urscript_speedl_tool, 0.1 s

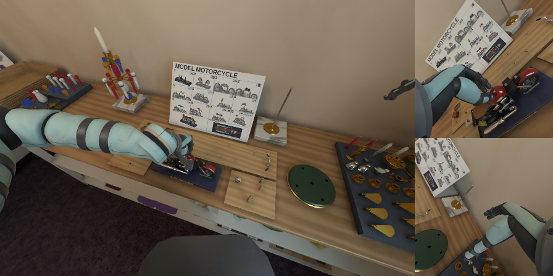R 444 215 254, 0 100 0, -3 0 100, 81, tips 13 -10 103, 18 89 104, 3 90 105. L -70 439 285, 0 100 2, -32 1 -95, 8, tips 13 -28 104, 20 -48 105, 6 -49 105. Base. Head -2 44. Camera 1364, 0 78 63, 100 0 0

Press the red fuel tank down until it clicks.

speedl(in_tool([0.000, 0.000, 0.000, 0.00, 0.00, 0.00]), a=5) # right
rq_move(0) # right
set_thumb([0.000, 0.000, 0.000]) # right
set_index([0.000, 0.000, 0.000]) # right
set_middle([0.000, 0.000, 0.000]) # right
speedl(in_tool([-0.007, -0.002, 0.008, -0.04, 0.02, 0.01]), a=5) # left
rq_move(243) # left
set_thumb([-0.004, 0.009, 0.002]) # left
set_index([0.000, 0.000, 0.000]) # left
set_middle([0.000, 0.000, 0.000]) # left
set_base([0.000, 0.000, 0.00])
set_head([0.00, 0.00])
